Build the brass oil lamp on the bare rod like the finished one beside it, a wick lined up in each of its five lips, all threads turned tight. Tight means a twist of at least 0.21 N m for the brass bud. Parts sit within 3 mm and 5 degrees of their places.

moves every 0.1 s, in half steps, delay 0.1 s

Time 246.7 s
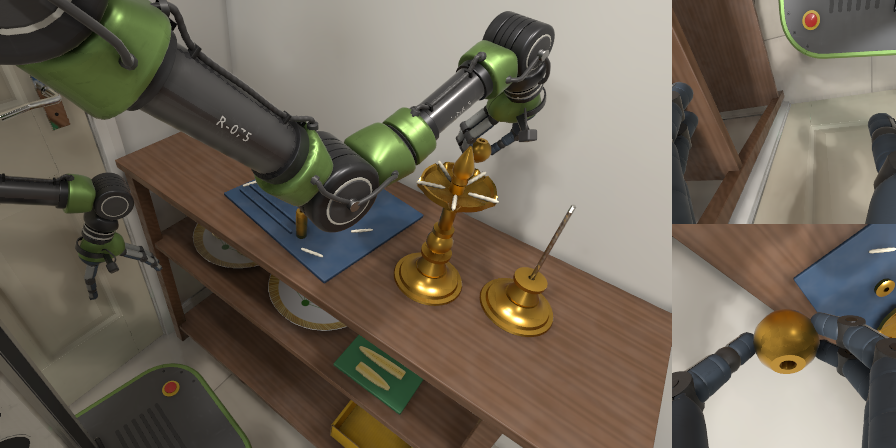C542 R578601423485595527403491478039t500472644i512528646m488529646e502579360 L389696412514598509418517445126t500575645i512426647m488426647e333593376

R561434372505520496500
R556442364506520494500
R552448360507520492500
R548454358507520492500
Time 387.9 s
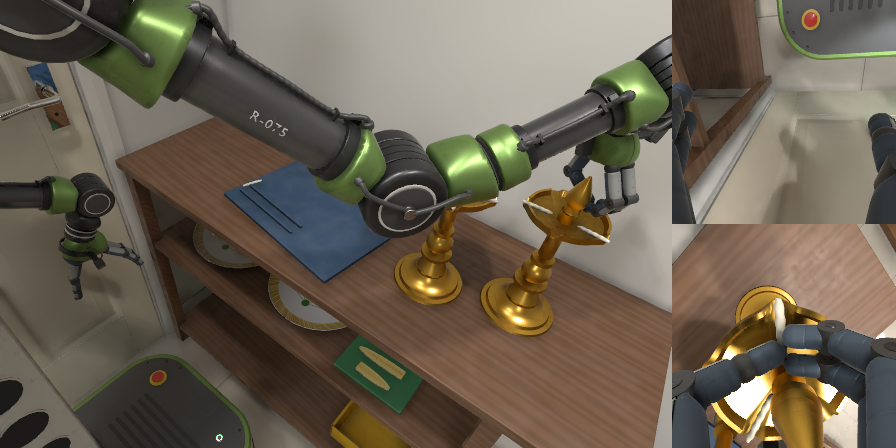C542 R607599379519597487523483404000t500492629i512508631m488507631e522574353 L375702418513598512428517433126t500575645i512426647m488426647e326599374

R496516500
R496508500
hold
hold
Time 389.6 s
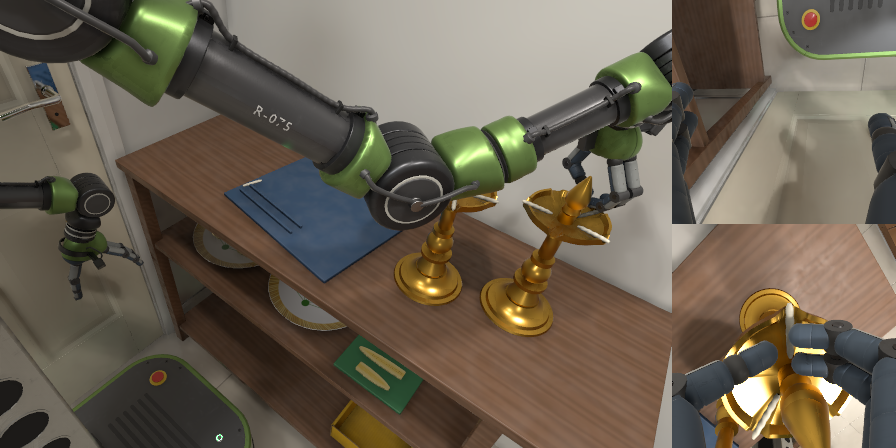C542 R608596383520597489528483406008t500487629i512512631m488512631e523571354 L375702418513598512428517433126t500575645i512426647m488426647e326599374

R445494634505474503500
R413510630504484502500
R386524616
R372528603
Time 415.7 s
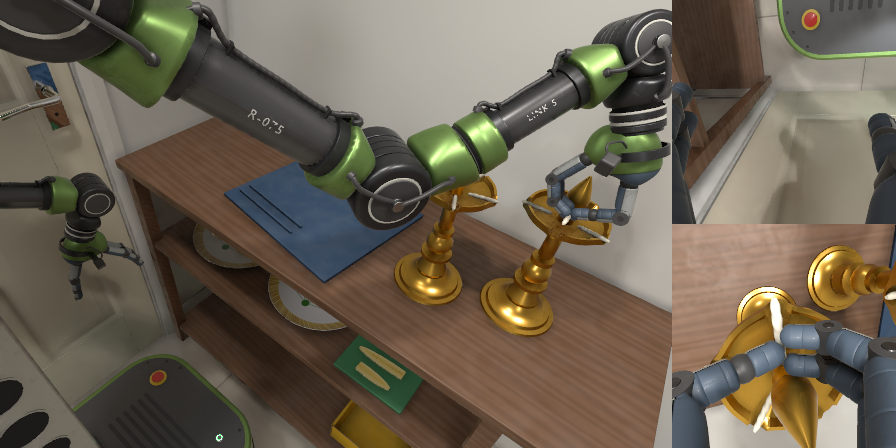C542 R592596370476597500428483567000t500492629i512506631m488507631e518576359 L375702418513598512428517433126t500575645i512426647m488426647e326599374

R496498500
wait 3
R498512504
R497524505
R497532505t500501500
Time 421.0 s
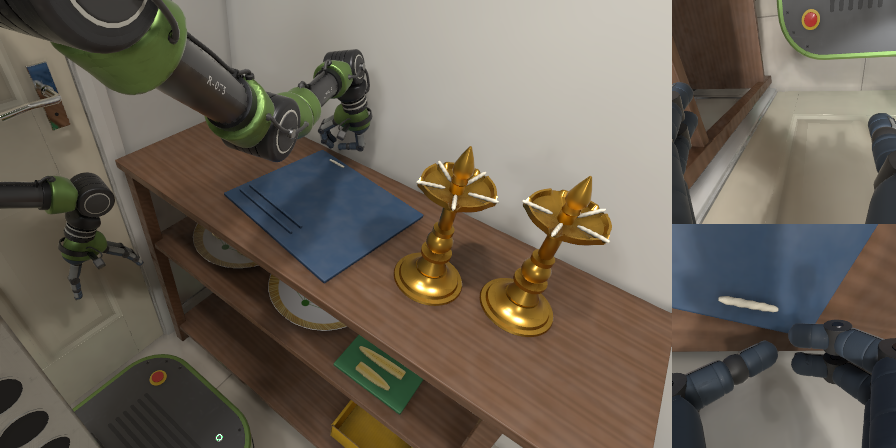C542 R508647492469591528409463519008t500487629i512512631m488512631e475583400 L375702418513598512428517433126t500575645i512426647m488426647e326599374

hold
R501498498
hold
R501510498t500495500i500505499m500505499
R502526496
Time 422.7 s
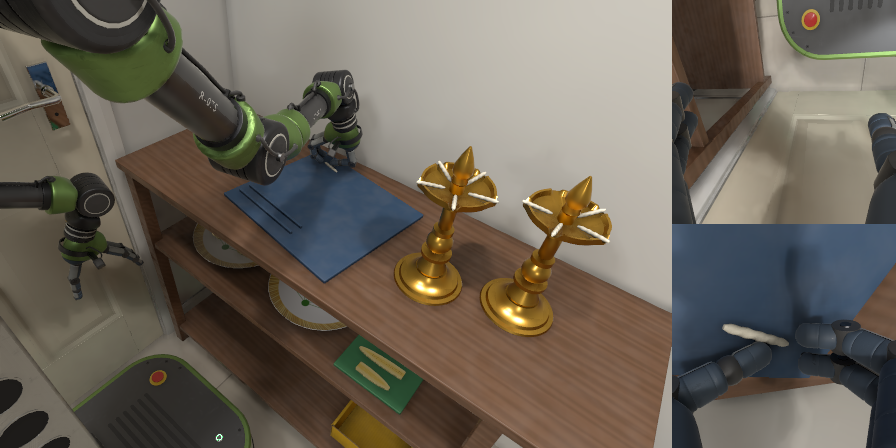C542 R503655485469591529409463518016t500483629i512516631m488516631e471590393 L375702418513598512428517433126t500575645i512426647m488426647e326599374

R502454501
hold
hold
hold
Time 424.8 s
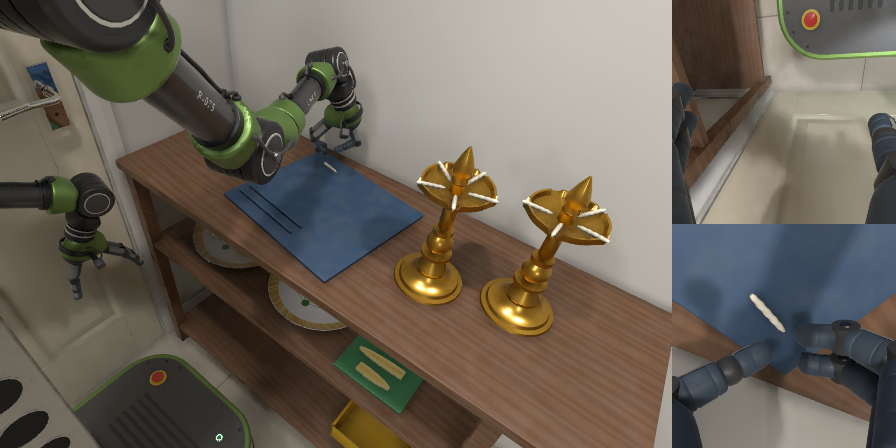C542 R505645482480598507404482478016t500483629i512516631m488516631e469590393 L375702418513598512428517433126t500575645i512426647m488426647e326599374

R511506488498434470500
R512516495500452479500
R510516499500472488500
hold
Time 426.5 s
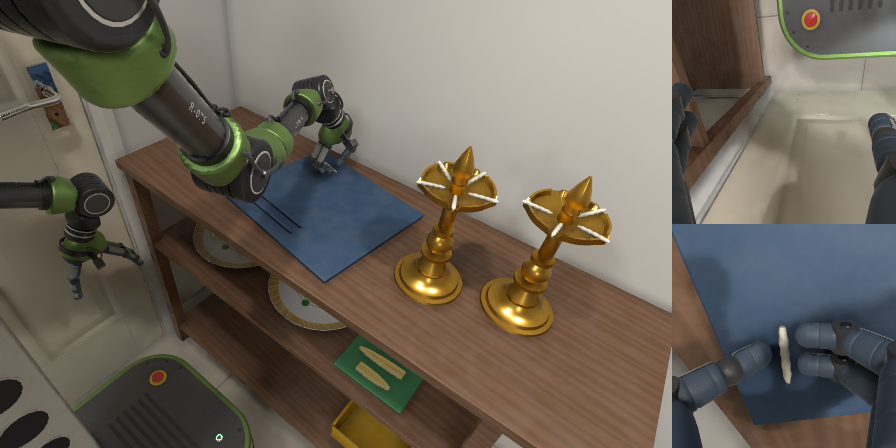C542 R508657480500600500422500437016t500483629i512516631m488516631e465595388 L375702418513598512428517433126t500575645i512426647m488426647e326599374

hold
Rt500504500i500496500m500496500
R501500498t500505500i500495500m500495500
Rt500505500i500495500m500495500
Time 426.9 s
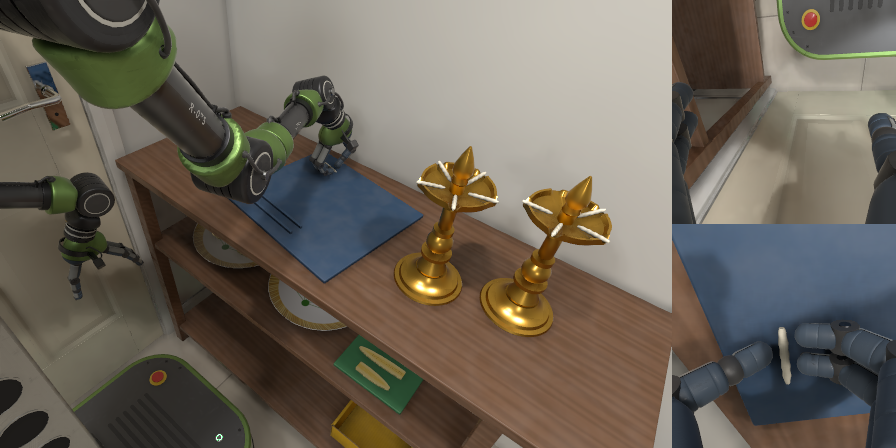C542 R507658480500600500422500437013t500484629i512515631m488515631e465595387 L375702418513598512428517433126t500575645i512426647m488426647e326599374

Rt500505500i500495500m500495500
Rt500505500i500495500m500495500
Rt500505500i500495500m500495500
R498498499500498500500t500505500i500495500m500495500
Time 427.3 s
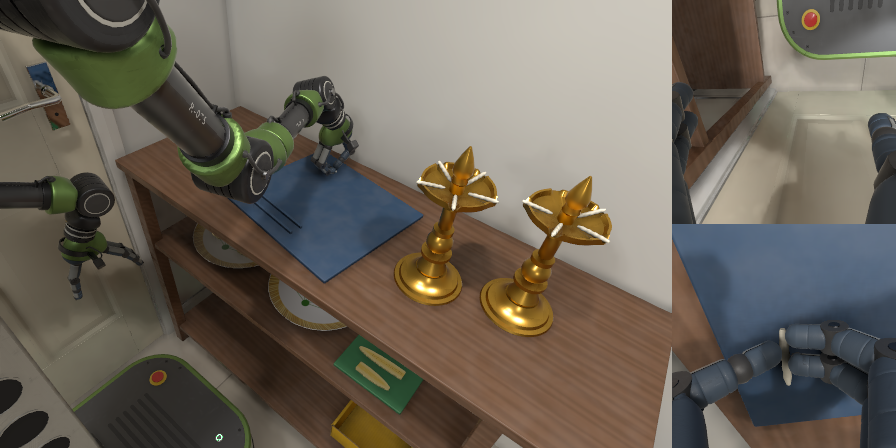C542 R508658480500600500422500437001t500491629i512509631m488509631e466595388 L375702418513598512428517433126t500575645i512426647m488426647e326599374

Rt500501499i500499499m500499499
R498490499t500502498i500498498m500498498
R499482497t500502497
R504468493t500504498i500496498m500497498
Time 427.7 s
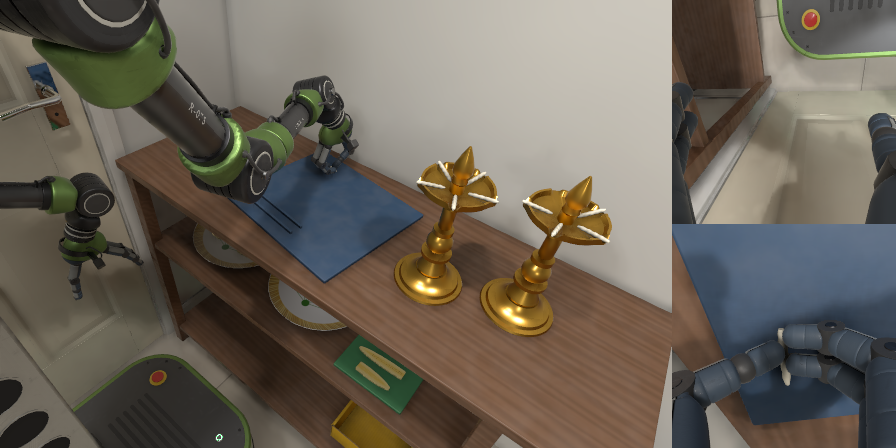C542 R508657480500600500423500437000t500492629i512508631m488508631e466595388 L375702418513598512428517433126t500575645i512426647m488426647e326599374

R510458485500504500500
R531440460502510501500t500503499
R555426432501518503500
R580420409502522505500
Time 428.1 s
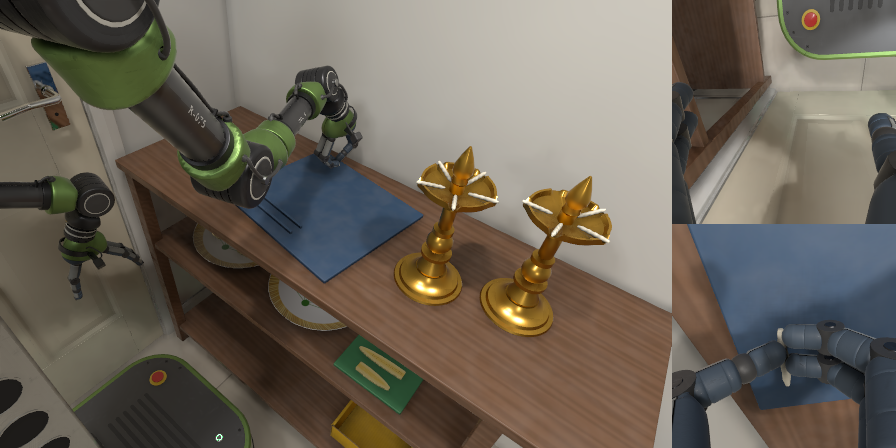C542 R510650477500600500421500439000t500493629i512507631m488508631e466596386 L375702418513598512428517433126t500575645i512426647m488426647e326599374

R595420397501526507500
R605422396501526507500
R609422400501526507500
R614422405500526509500
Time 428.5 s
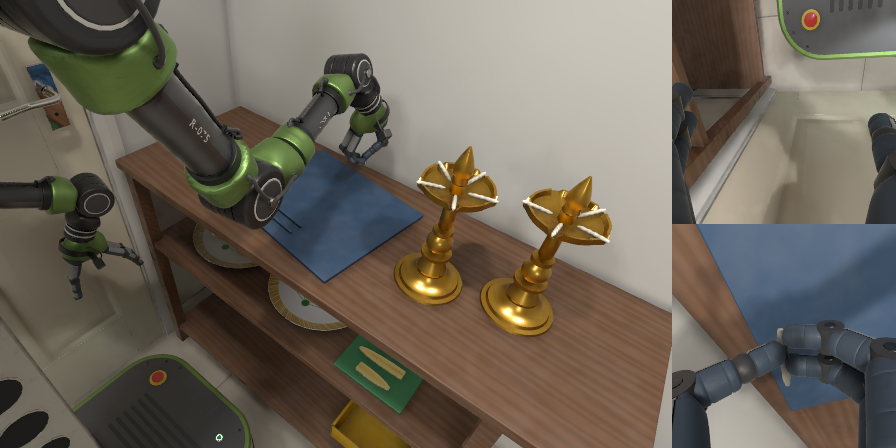C542 R526636461496600502413497451000t500493629i512507631m488508631e470599378 L375702418513598512428517433126t500575645i512426647m488426647e326599374

R616422409500524509500
R618420410499524511500
R616422409500524509500
R616422406500526509500
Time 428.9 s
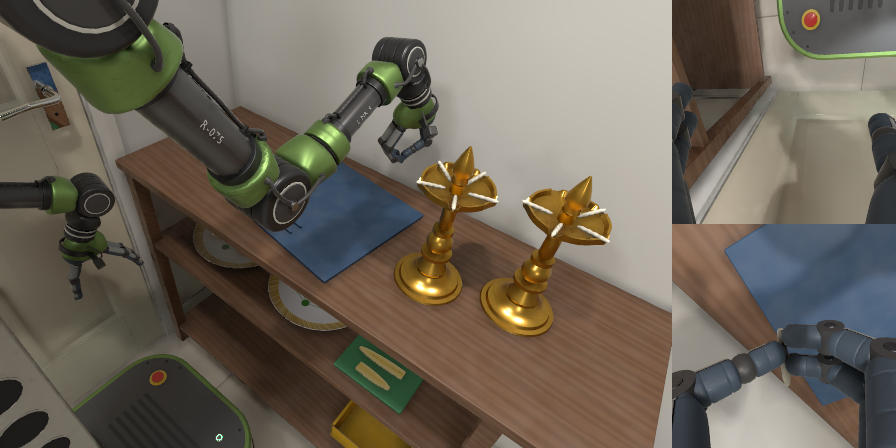C542 R546624446490599503407492464000t500493629i512507631m488508631e480597376 L375702418513598512428517433126t500575645i512426647m488426647e326599374

R614424405500526509500
R613424402502526508500
R612426400502524508500
R608428395503524506500
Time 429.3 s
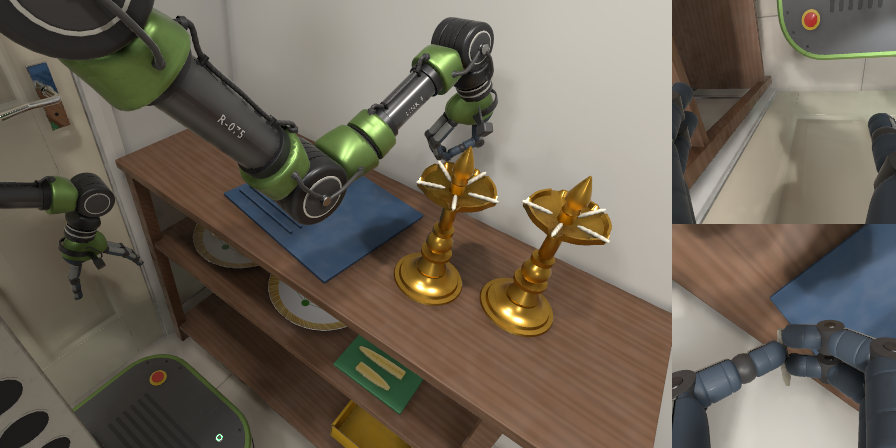C542 R565611430486599506403487478000t500493629i512507631m488508631e493591375 L375702418513598512428517433126t500575645i512426647m488426647e326599374

R605428389503524506500
R599432383504524505500
R595434377505524503500
R586440372508524502500
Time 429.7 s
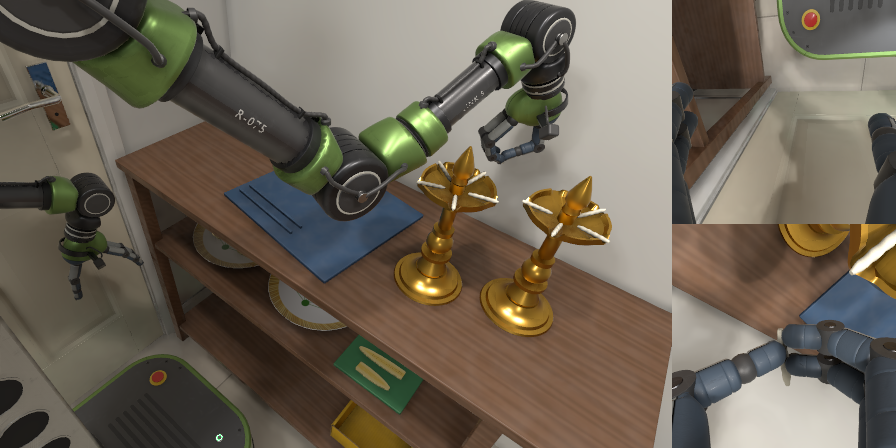C542 R583600412483598510402484492000t500493629i512507631m488508631e506583370 L375702418513598512428517433126t500575645i512426647m488426647e326599374

R578446370506522501500
R562464383506520501500
R548480405504516500500
R527492442
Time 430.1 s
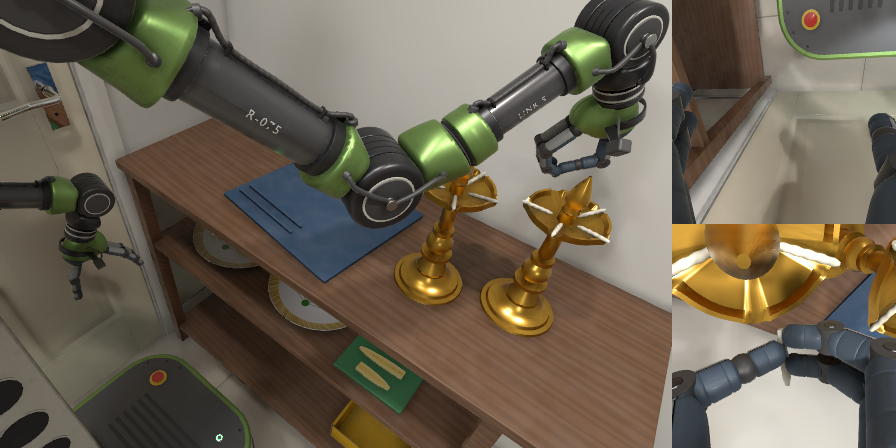C542 R596592392483597516402482503000t500493629i512507631m488508631e516578361 L375702418513598512428517433126t500575645i512426647m488426647e326599374

R511496472501504498500
hold
hold
hold
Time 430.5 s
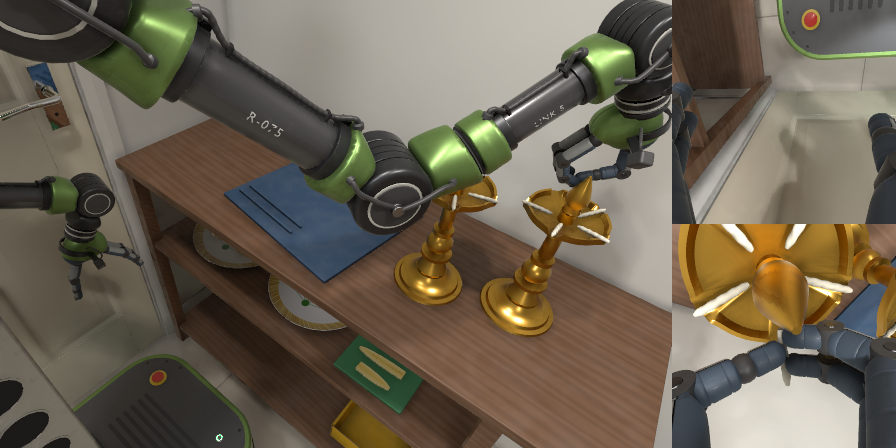C542 R599591386484597518402483506000t500493629i512507631m488508631e518577357 L375702418513598512428517433126t500575645i512426647m488426647e326599374

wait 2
R496498500
hold
R495496502
Rt500502500i500496497
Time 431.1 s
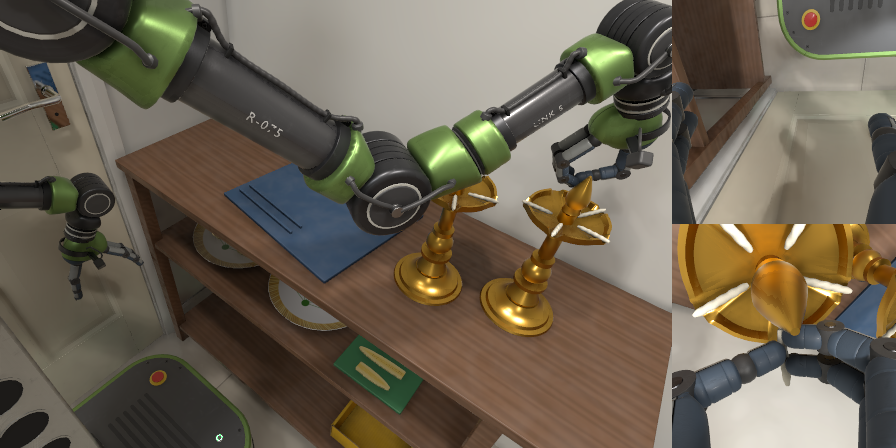C542 R599591386484597517402483506000t500493629i512507631m488508631e518577357 L375702418513598512428517433126t500575645i512426647m488426647e326599374

hold
hold
R496512498
R497526496
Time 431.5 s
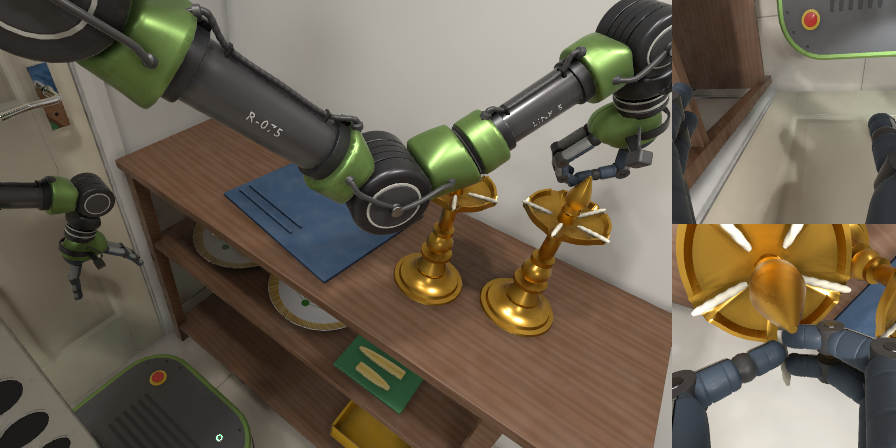C542 R599591387484597517402483506000t500492629i512507631m488508631e518577357 L375702418513598512428517433126t500575645i512426647m488426647e326599374

R497540496497500501500
R497542496
R496538498
R496534500
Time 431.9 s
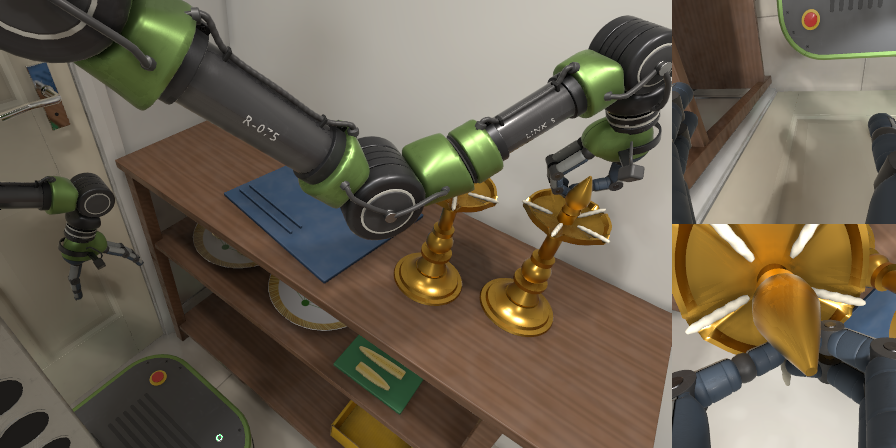C542 R599598386484597516402483506000t500492629i512507631m488508631e517579357 L375702418513598512428517433126t500575645i512426647m488426647e326599374

R497524501
R497516501
hold
hold
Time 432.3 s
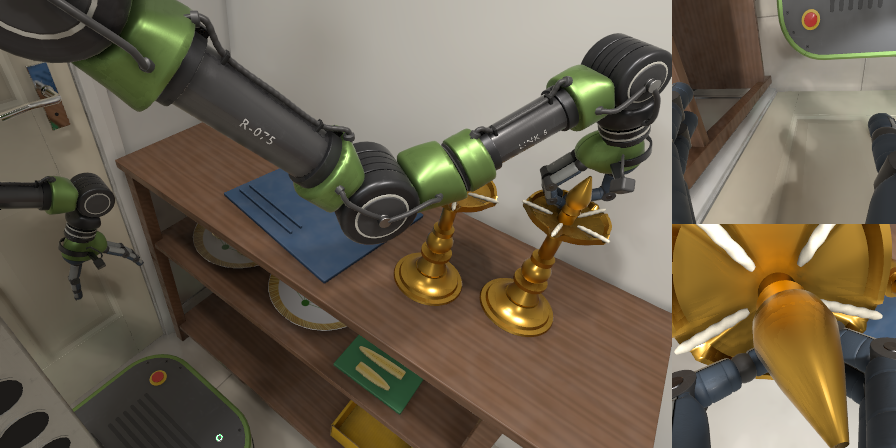C542 R599602386484597516402483506000t500492629i512507631m488508631e515580357 L375702418513598512428517433126t500575645i512426647m488426647e326599374

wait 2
R496498498500498500500t500501499i500498498m500498499
Rt500500501i500499500m500499500
Rt500498500i500502500m500502500
Rt500497500i500503500m500503500
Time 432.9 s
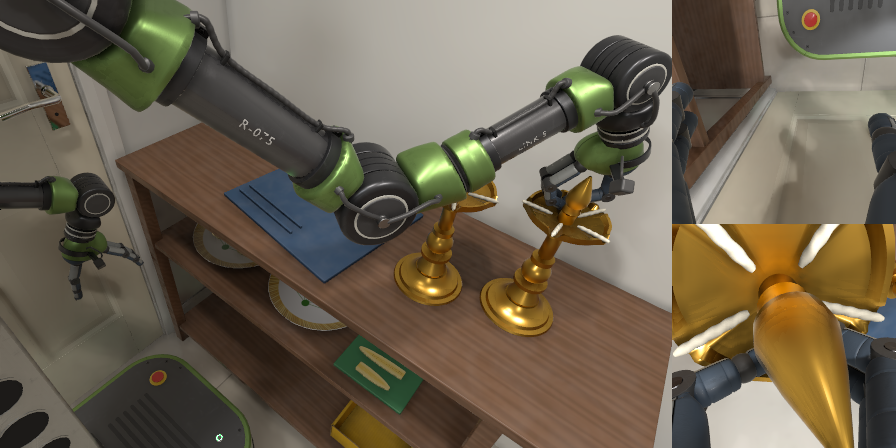C542 R599603386484597516402483506000t500492629i512508631m488508631e515581357 L375702418513598512428517433126t500575645i512426647m488426647e326599374

Rt500495500i500504500m500505500
R497496501m500503500
R497490501i500502500
R497482501
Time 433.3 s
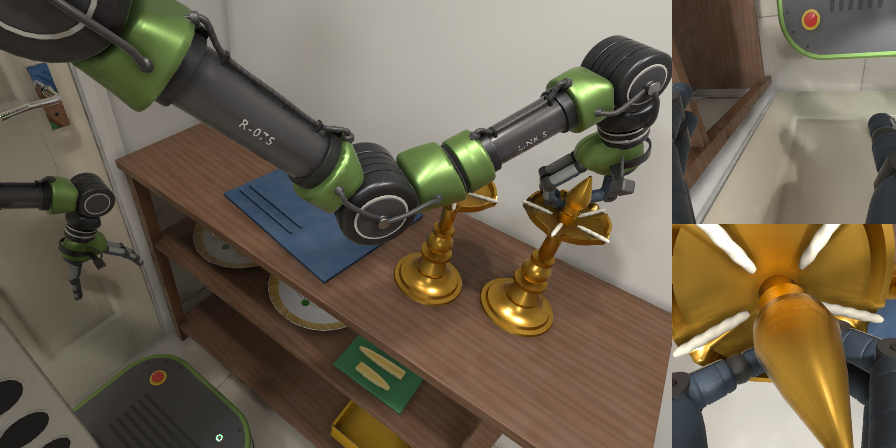C542 R599602386484597516402483505006t500488629i512511631m488512631e515581357 L375702418513598512428517433126t500575645i512426647m488426647e326599374

R499470502t500499500
R498458504
R497450505
R496450507
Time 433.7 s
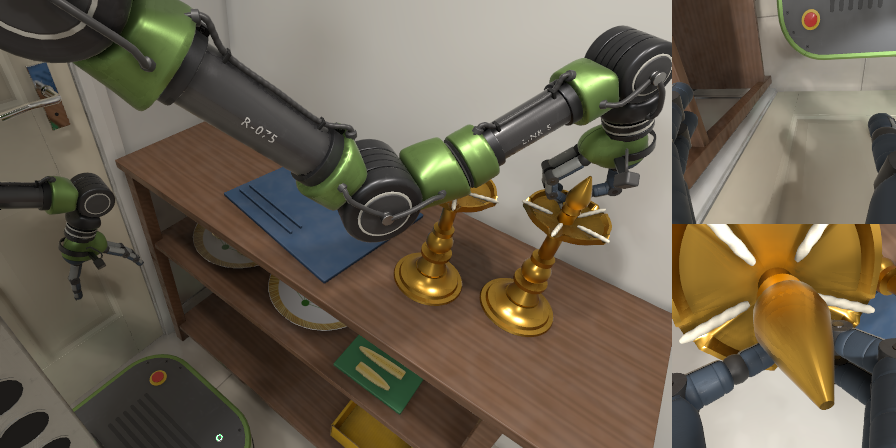C542 R599599386484597516402483505008t500487630i512512631m488512631e516579357 L375702418513598512428517433126t500575645i512426647m488426647e326599374

R497464505
hold
R497492501
hold
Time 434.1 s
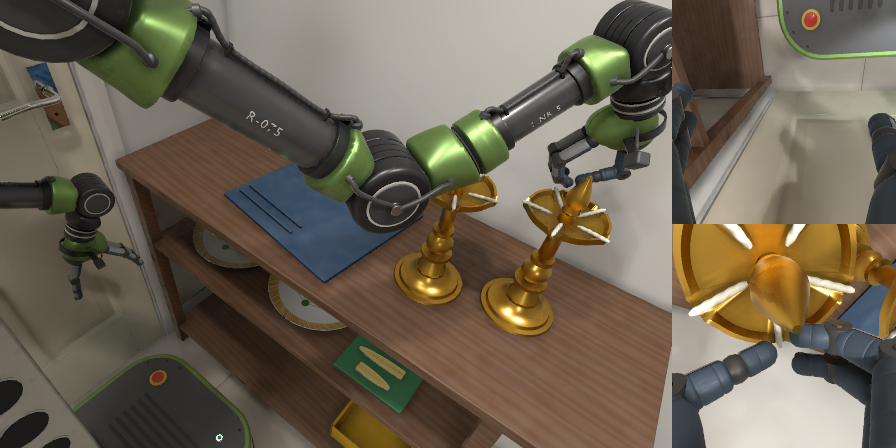C542 R599592387484597516402483505008t500487629i512512631m488512631e518577358 L375702418513598512428517433126t500575645i512426647m488426647e326599374

hold
R496486498t500492500i500508500m500508500
R497474494503504499500t500484500i500517500m500517500
R496460482508516498500t500477506i500524506m500524506
R494454469512528495500t500477515i500526515m500526515
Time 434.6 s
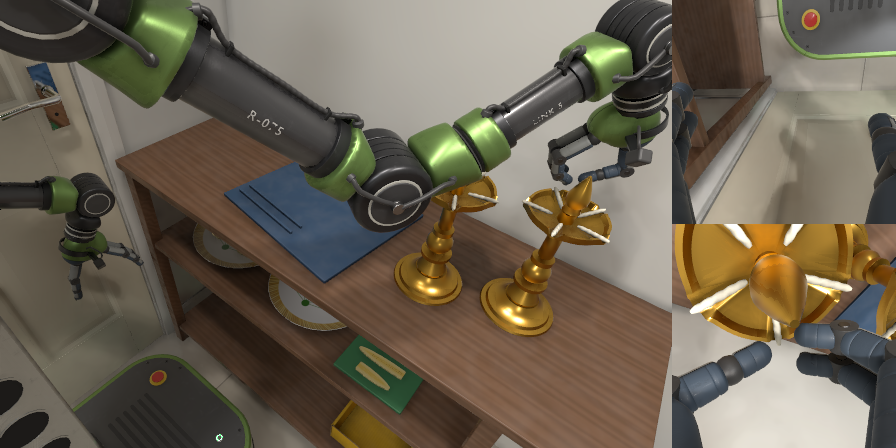C542 R599591387484597516402483506021t500480630i512518631m488518631e519576358 L375702418513598512428517433126t500575645i512426647m488426647e326599374

R491448454517540494500t500476514i500527514m500526514
R484448446521548491500
R472452443524554490500t500488503m500509502
R455460448525556488500
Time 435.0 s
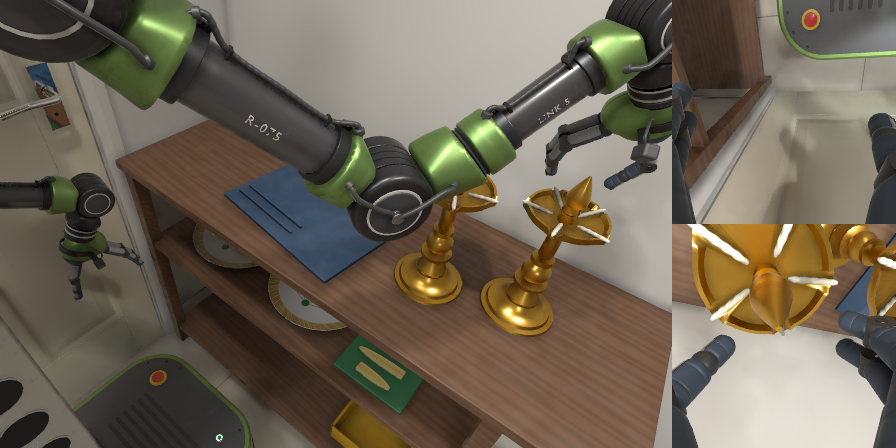C542 R598583381491596527404485524081t500451644i512550646m488550646e518578354 L375702418513598512428517433126t500575645i512426647m488426647e326599374

R435472457525556488500m500502500
R423480467523556487500t500499500
R420486475520550488500
R426490480517542489500
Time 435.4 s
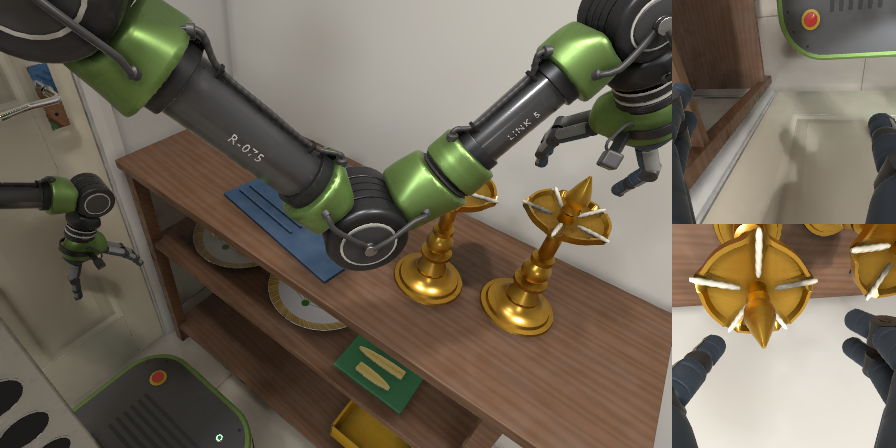C542 R590578373509591541415486551090t500446645i512553647m488553646e511586349 L375702418513598512428517433126t500575645i512426647m488426647e326599374

R441494486514532492500
R456496489508524493500
R473496494505514496500
hold
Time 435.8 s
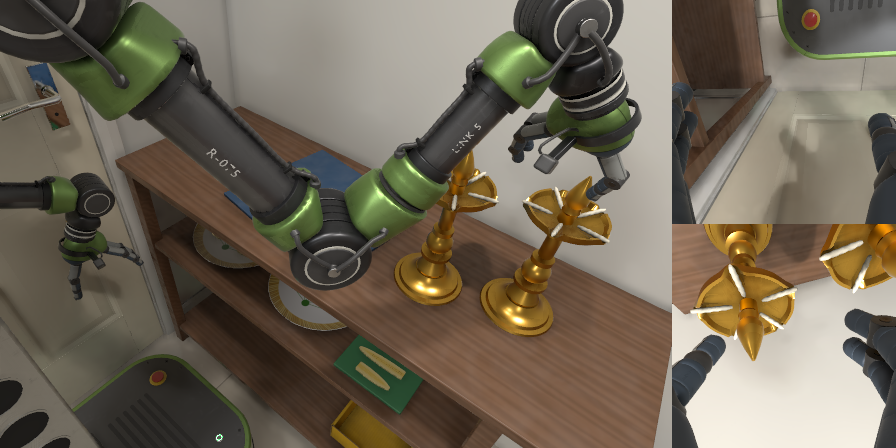C542 R580576371524586545428485567090t500446645i512553647m488553646e502594348 L375702418513598512428517433126t500575645i512426647m488426647e326599374

hold
hold
hold
hold
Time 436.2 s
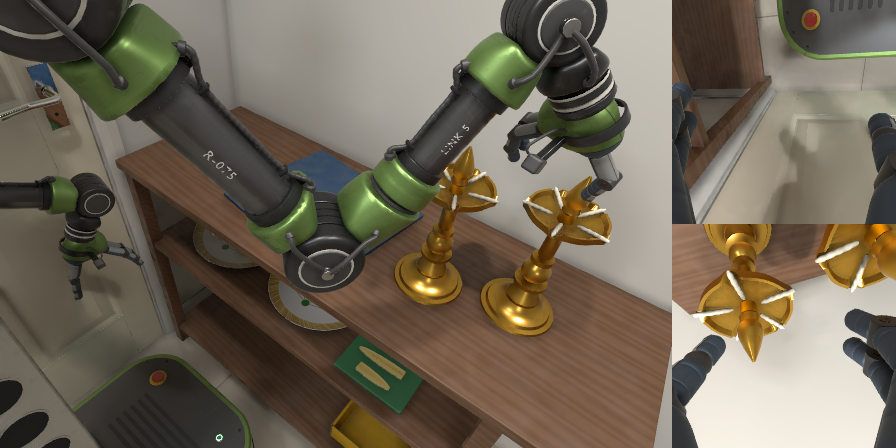C542 R579576370526585545429485569090t500446645i512553647m488553646e501595348 L375702418513598512428517433126t500575645i512426647m488426647e326599374

hold
hold
hold
hold
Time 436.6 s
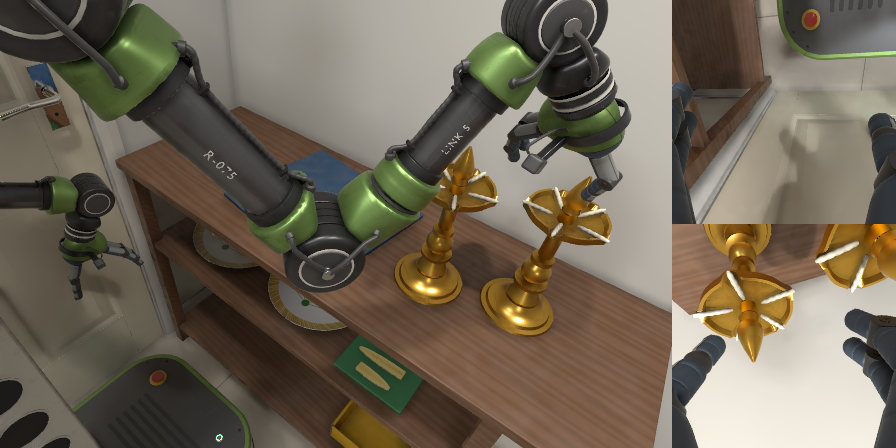C542 R579576370526585545429485569090t500446645i512553647m488553646e501595348 L375702418513598512428517433126t500575645i512426647m488426647e326599374

hold
hold
hold
hold
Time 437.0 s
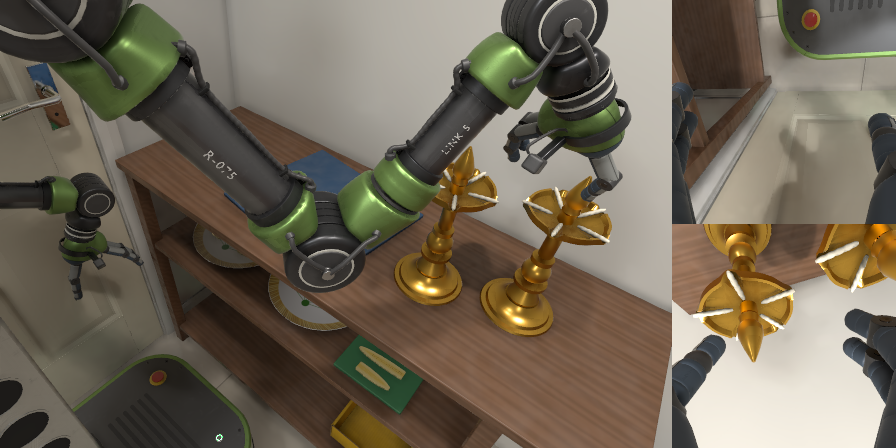C542 R579576370526585545429485569090t500446645i512553647m488553646e501595348 L375702418513598512428517433126t500575645i512426647m488426647e326599374

done
